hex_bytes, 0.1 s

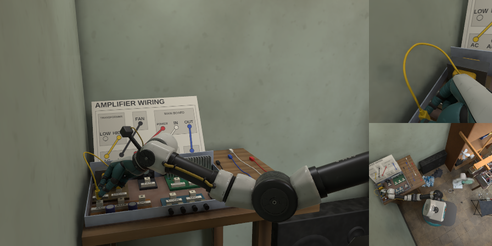R -246 375 808, -62 70 -36, -47 4 88, 2, tips 15 34 125, 16 57 126, 7 45 62, -10 43 55, -22 42 50. Base. Camera 440, -1 22 98, 100 2 0

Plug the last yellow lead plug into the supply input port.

800800800800800800FFF800800800800800800800800800800800800800800800800800800
